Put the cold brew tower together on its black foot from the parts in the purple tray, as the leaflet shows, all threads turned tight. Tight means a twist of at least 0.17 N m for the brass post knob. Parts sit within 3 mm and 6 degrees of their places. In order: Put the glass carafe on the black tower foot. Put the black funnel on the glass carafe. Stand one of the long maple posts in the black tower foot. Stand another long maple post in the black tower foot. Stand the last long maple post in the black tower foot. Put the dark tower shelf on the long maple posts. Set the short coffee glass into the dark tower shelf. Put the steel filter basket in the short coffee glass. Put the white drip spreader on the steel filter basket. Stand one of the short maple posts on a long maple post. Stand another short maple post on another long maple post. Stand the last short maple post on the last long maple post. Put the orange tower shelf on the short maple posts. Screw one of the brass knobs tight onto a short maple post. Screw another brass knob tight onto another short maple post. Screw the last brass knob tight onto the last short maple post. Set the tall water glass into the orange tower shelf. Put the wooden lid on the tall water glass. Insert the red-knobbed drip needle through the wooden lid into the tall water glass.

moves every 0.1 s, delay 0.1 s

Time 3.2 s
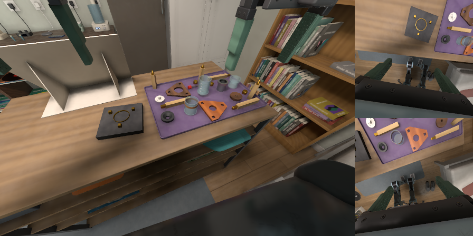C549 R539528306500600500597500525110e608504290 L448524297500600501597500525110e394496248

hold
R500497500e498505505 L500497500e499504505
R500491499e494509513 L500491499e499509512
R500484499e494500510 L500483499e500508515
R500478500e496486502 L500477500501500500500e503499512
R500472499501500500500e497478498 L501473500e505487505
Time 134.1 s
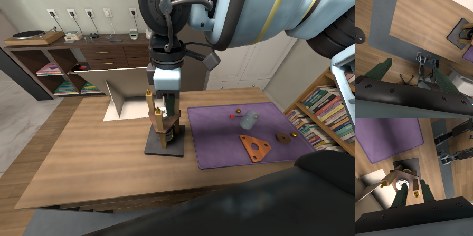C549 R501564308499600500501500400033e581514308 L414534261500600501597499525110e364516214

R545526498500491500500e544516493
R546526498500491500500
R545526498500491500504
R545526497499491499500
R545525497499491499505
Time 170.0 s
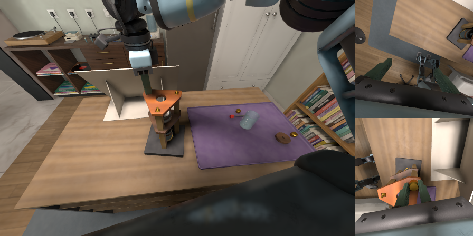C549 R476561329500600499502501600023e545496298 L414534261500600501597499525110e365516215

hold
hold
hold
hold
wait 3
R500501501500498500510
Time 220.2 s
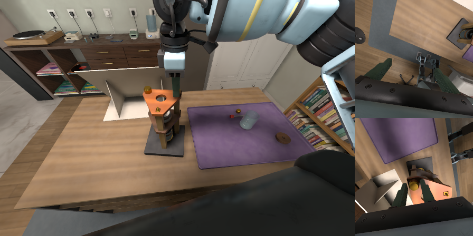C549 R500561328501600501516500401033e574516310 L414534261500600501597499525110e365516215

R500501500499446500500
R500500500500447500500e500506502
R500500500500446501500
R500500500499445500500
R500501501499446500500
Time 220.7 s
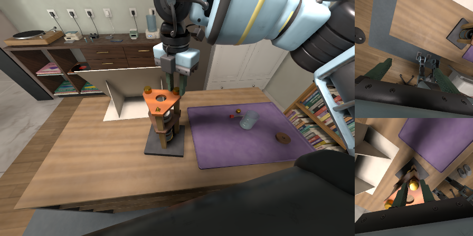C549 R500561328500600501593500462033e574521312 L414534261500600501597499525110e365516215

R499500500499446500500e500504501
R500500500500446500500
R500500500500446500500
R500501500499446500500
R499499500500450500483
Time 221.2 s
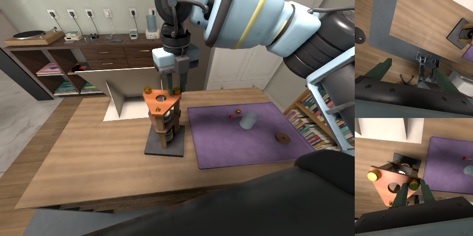C549 R500561328500600500581500559033e573525313 L414534261500600501597499525110e364517215

R500500500500471500500
R500500500500497500500
R500500500500524500500e500495499
R500501500500544500500
R500501500500551500500
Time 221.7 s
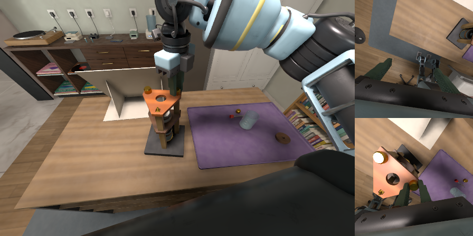C549 R499561328500600500574500568024e573525313 L414534261500600501597499525110e364517215

R500501500500553500500e501492498
R500501500500553500500
R500501500500552499500
R500501500500552499500
R500501500501552500500e502491497
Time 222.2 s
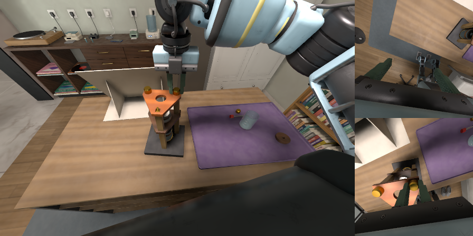C549 R499561328500600500597500475024e574521312 L414534261500600501597499525110e364517215

R500501500501552500500
R500501500500552500500
R500501500500553500500
R500501500500553499500
R500501500500552499500e499491497
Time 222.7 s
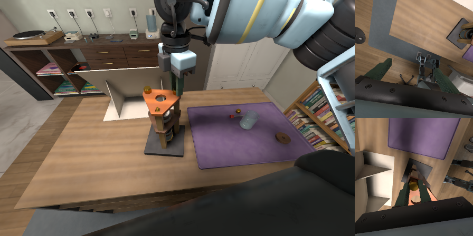C549 R500561328500600500532500405024e574517311 L414534261500600501597499525110e365516215

R500501500501552500500
R500501500501553500500
R500501500500552500500e500490496
R500501501501553500500
R500500500501549499500
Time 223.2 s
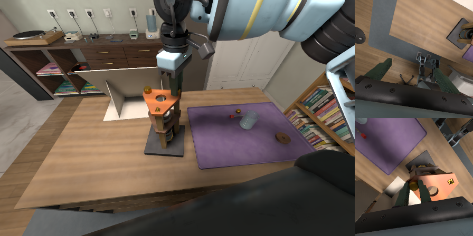C549 R500561328500600499439500421024e574511309 L414534261500600501597499525110e364516215

R500500500500531499500
hold
hold
hold
R500501501501522500500
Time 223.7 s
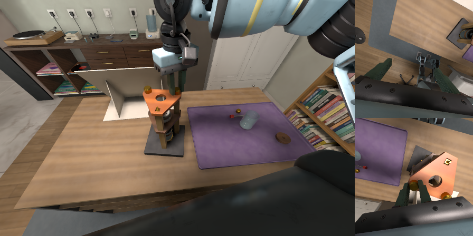C549 R500561328500600499414500448024e574510308 L414533261500600501597499525110e365516215

R500501501501540499500
R500500501501529499500e499493497
R500500501500511500500
R500500500500503500500
hold
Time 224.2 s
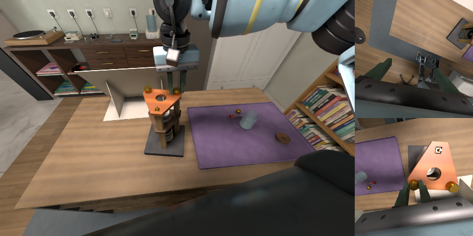C549 R500561328500600499401500484024e574509308 L414534261500600501597499525110e365516215

R500500500500500500500
R500500500500497500500
R500500500500494500511
R500500500500495500500
hold
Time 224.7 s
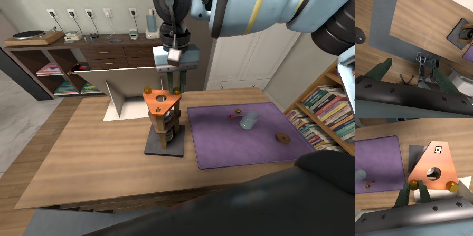C549 R499561328500600500402500478024e574509308 L414534261500600501597499525110e365516215

hold
hold
hold
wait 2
R500489500
R501478500
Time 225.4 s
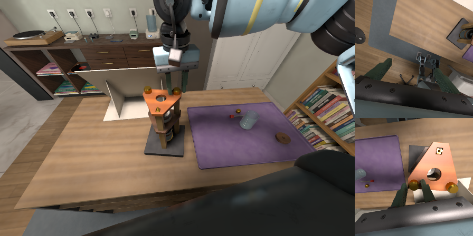C549 R500561328501600499402500478035e574508307 L414534261500600501597499525110e365516215

R504473501
R508475504500498500500
R513484507500492500500
R517495508500485500500e513500498
R522505510500482500500
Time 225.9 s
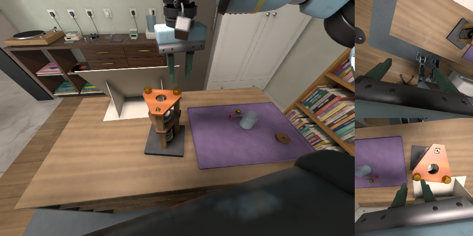C549 R504550330500600500405500470035e577505306 L414534261500600501597499525110e365516215

R526511511500481500500
R528514512499481500500
R527514512499481500500
R527513512500482500500
R527514512500482500500
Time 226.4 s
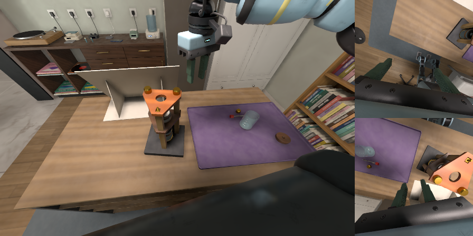C549 R518555336500600499421500438035e589512306 L414534261500600501597499525110e364516215

R527515512500482500500
R528517513500482500500
R529519513500481500500
R530521513500481500500e521511494
R531522513500482500500
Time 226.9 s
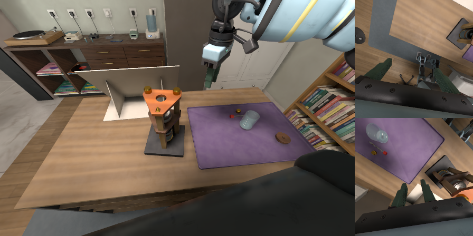C549 R533565343500600500447500415035e600520304 L414534261500600501597499525110e365516215

R531523513500482500500
R528523512500482500500
R524520511500482500500
R520517509500482500500
R519516508500482500500
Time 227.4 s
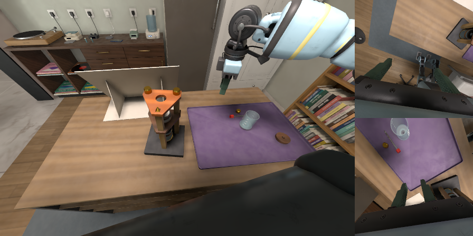C549 R548577349500600500479500402035e609528301 L414534261500600501597499525110e364517215

R518516508500482500500
R519518508500481500500
R519518508500481500500
R519518508500482500500
R519518508500482500500
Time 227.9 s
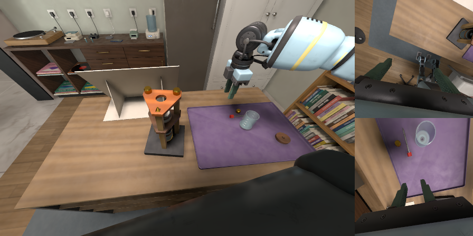C549 R558586354500600500514500401035e613533299 L414534261500600501597499525110e364517215

R520520508500482500503
R520520509500481501500
R521521509500481500500
R520521508501482500500e505505497
R520521509501482500500
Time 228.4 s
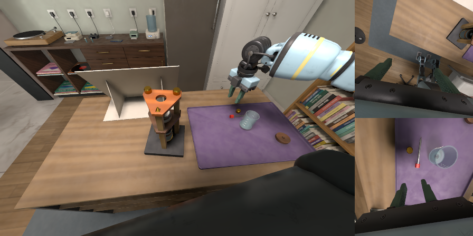C549 R569597358500600500547500412038e616537297 L414534261500600501597499525110e364517215

R520521509500481500500
R521523509500481500500
R522523509500482500500
R521522509500482500500
R520521508500482500500
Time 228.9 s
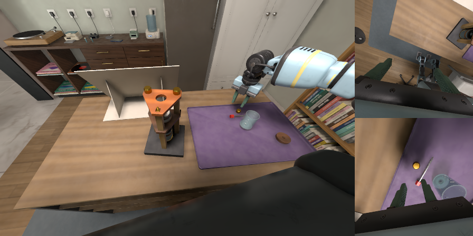C549 R581609363499600500575500433038e617542297 L414533261500600501597499525110e365516215

R518519508501484500500
R511512505501490500500
hold
hold
hold
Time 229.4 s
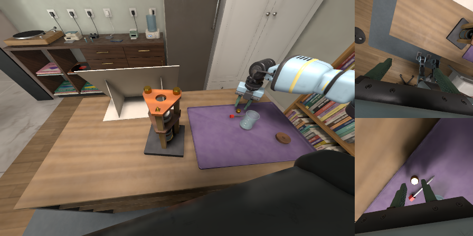C549 R587615366499600500586501449038e617545296 L414533261500600501597499525110e365516215

hold
hold
hold
R500509500
R501518499500499500500
R501521499
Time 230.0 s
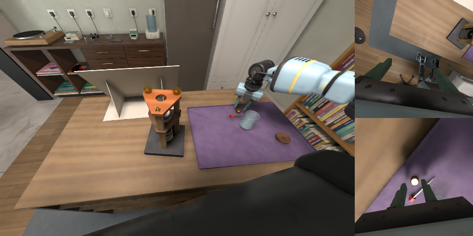C549 R587619366499600500586501449038e617546297 L414533261500600501597499525110e365516215

R500517500
R500511500
hold
hold
R500500500500500500462
hold
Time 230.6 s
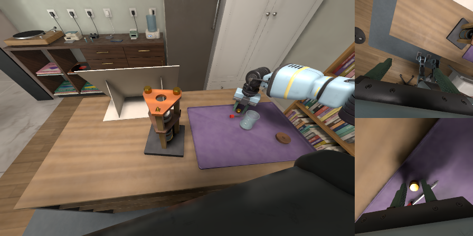C549 R587624366499600501586501449038e616548297 L414533261500600501597499525110e365516215

hold
hold
hold
hold
R499490500
R497479498500499500500
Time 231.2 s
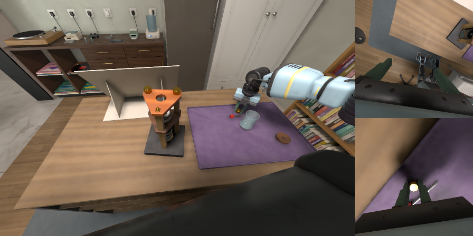C549 R587624366499600500586501449023e617547297 L414533261500600501597499525110e365516215

R489470490500495500500e507485495
R480466482499489500500
R473465476499485500500
R470466473499484500500
R468467471500483500500
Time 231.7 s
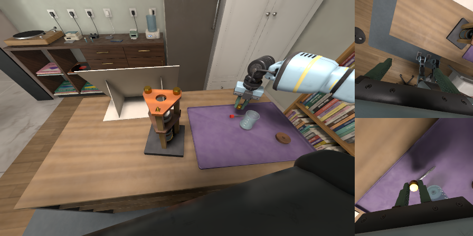C549 R576605356500600500595500468023e621540294 L414533261500600501597499525110e365516215

R468467471500483501500
R467466471499483501500
R467467472499483500500e496486503
R465468473499482500500e492483504
R465469474499483500500
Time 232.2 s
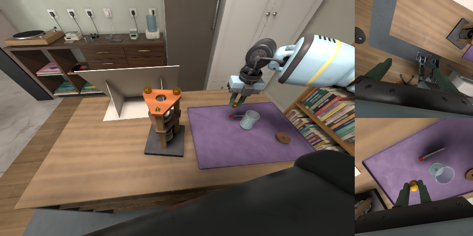C549 R560589342499600501600501497023e620534294 L414534261500600501597499525110e364517215

R464470474499482500500
R463470475500482500500
R460471475500482500500
R459473477500483500500
R457474479500483501500e470480514
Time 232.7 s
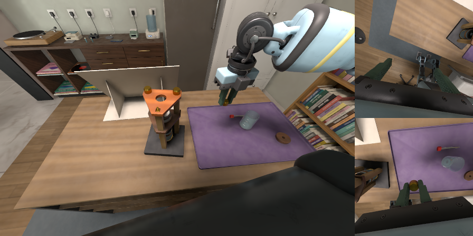C549 R540573328500600501595500530023e609526300 L414534261500600501597500525110e364516215

R457476480499484501500
R455477481500484500500
R454480482500484500500
R452480484500483500500e456484511
R452481485500483500500e455484508
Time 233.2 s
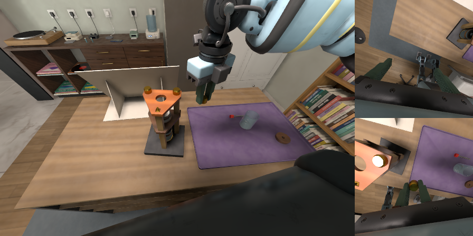C549 R515561317500600500582500558023e589517307 L414534261500600501597500525110e365517215

R452481485500483501500e455487506
R453483485500484501500e454488503
R456487486500485500500e457491501
R461493487500486500500e462495500
R477504493500492501500
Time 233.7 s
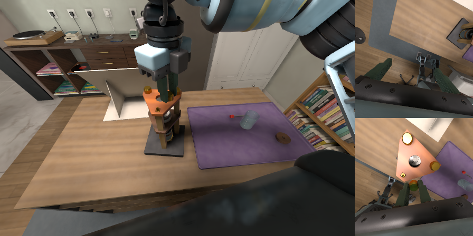C549 R490552309500600500560500580023e564511309 L414534261500600501597500525110e365516215

R492514498
R500512500
R501504500501500500500
hold
hold
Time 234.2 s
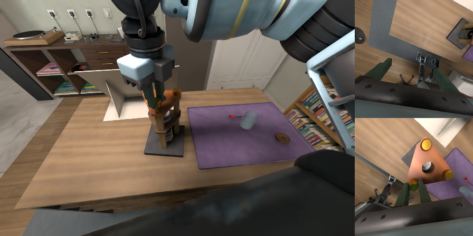C549 R486556308499600501556500583023e563513310 L414534261500600501597499525110e364517215

hold
hold
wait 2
R500504501
R500508501
R500509501
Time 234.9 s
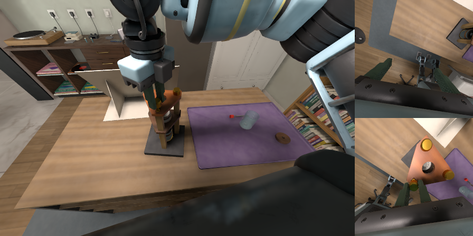C549 R486558308499600500556500583023e563514310 L414534261500600501597499525110e364517215

R500507500
R500507500
R500507500
hold
R500502500
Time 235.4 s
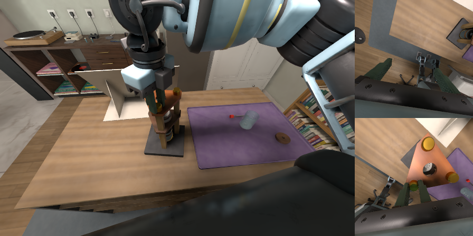C549 R486561308499600501556500583023e563515311 L414534261500600501597499525110e364517215

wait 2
R500502500500522500500
R500502501500545500500e501490496
R501502501500554500500
R501502500500554500500e501486494
R501502500500554499500
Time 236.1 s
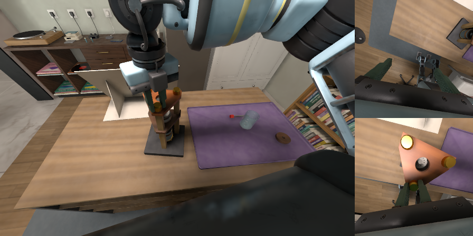C549 R486560308499600501594501534023e564510309 L414534261500600501597499525110e365516215

R501502500500555499500
R501501501500555500500e500487494
R501501500500554500500
R501501500501555499500
R501501500501554499500e497484491
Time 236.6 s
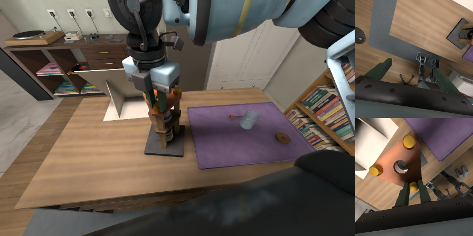C549 R486561308500600501578500437023e563503306 L414534261500600501597499525110e365516215

R501501500500554500500
R501501500500554500500
R501501500500554500500e496484490
R500501500500554500500
R500501500500554499500
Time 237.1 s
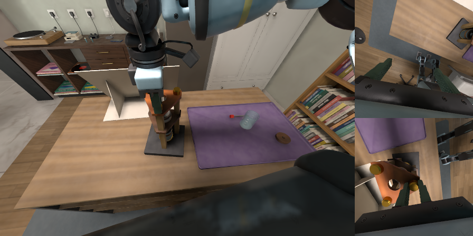C549 R486561308501600500488500401023e562495300 L414534261500600501597499525110e364516215

R500500501500554499500e495484487
R500500501501554500500
R500500500501554500500
R500500500501553500500e497491492
R500500501501552500500
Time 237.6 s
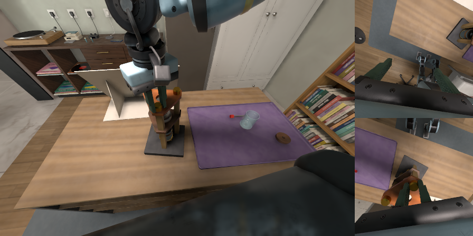C549 R486561308501600499409500459023e560488295 L414534261500600501597499525110e365516215

R500500501500551500500e499497497
R500500501500551500500e501502502
R500500501500552500500e500499499
R500500501500552499500e499498498
R500500500501551499500e498497497
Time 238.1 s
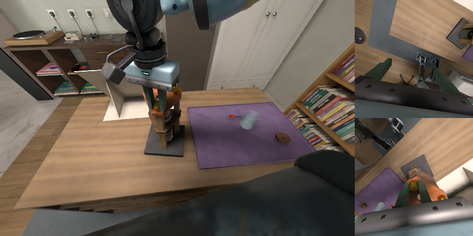C549 R486561308499600498415500552023e559486293 L414533261500600501597499525110e365516215

R500500500501551500500e499497497
R500500501500538500500
R500500501500517500500
hold
hold
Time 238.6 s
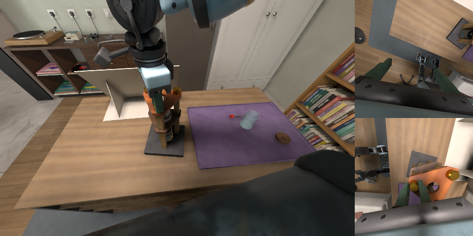C549 R486561308499600499462501593023e559485292 L414533261500600501597499525110e365516215

R500500500500497500510e502503504
R500500500500491500500e505509510
R500501499500474500500e509526523
R500501499500456500500e511538530
R501501500500448500500
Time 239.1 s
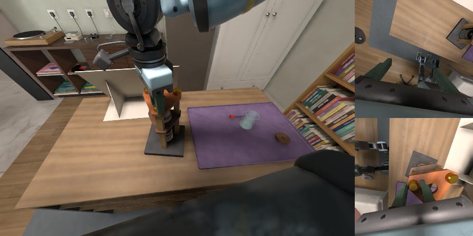C549 R486561308499600499438500579033e562495301 L414534261500600501597499525110e365517215

R501500500500447500500
R500500499500447500500
R500500499500448500500
R500501500500448499500
R500501500500447499500
